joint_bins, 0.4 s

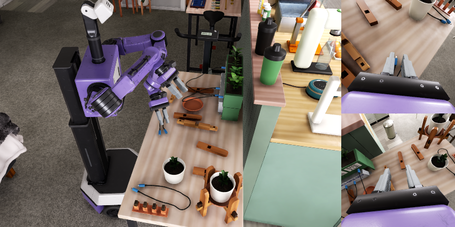R joints 155 51 60 128 49 114 59, 460 -239 290, 63 -38 -68, -52 -85 0, 42. L joints 100 9 77 112 45 48 43, 376 -205 71, 27 -68 -68, -93 -38 0, 22. Torso joints 691. Base. Camera 385 -1240 1086, 2 73 -68, 100 -3 -1

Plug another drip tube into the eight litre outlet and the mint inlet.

128 128 128 128 128 128 128 115 111 123 117 122 100 125 142 61 128 128 128 128
